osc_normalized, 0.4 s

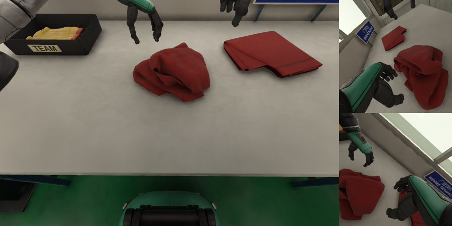R 561 -142 1019, -1 5 -100, 100 8 -1, 57, tips 15 11 125, 21 83 125, 4 83 125, -13 83 122, -28 86 109. L 660 78 906, -11 -2 -99, -30 95 1, 51, tips 15 -14 124, 21 -80 125, 4 -80 125, -12 -81 122, -28 -83 109. Base. Head 0 41. Camera 202 0 1149, 54 0 -84, 0 -100 0

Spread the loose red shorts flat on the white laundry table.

[0.000, 0.000, 0.000, 0.000, 0.000, 0.000, -0.19, 0.000, 0.000, 0.000, 0.000, 0.000, 0.000, 0.000, 0.000, 0.000, 0.000, 0.000, 0.000, 0.000, 0.000, 0.000, 0.014, -0.017, -0.038, 0.000, 0.002, -0.056, -0.06, 0.000, -0.006, 0.000, 0.000, 0.011, 0.001, 0.000, 0.010, 0.000, 0.000, 0.009, 0.000, 0.000, 0.012, 0.000, 0.000, 0.000, 0.000, 0.000, 0.000]
